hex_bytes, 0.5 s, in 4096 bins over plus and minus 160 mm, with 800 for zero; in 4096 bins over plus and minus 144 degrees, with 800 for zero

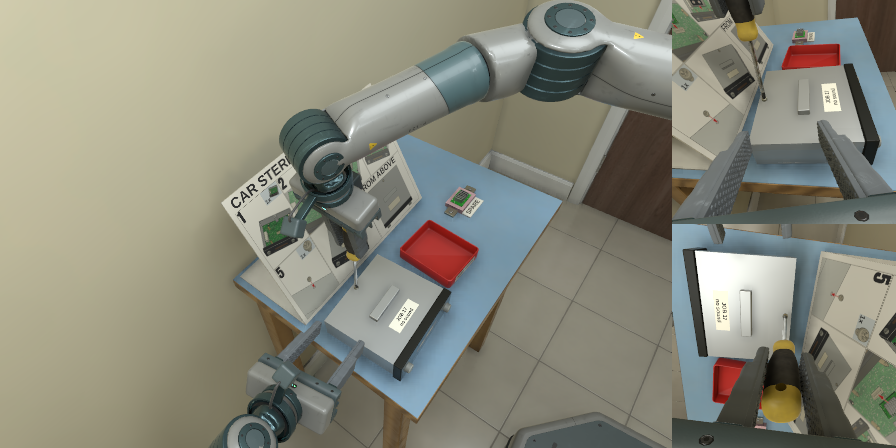R -17 611 468, 13 98 17, -76 -1 65, 32. L -49 712 342, 41 47 78, 88 0 -47, 70. Base. Camera 815, -5 77 64, 100 7 0

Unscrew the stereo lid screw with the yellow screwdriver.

7CE7B980B73A80D4A6D27800800800800800800739800800800
